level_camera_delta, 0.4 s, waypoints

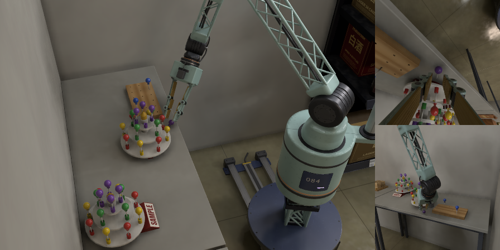R -66 1342 1467, -33 74 -59, 87 0 -49, 34. Base. Camera 1397, 0 69 72, 100 0 0

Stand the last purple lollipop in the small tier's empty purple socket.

R500524499500500500500 B500500500
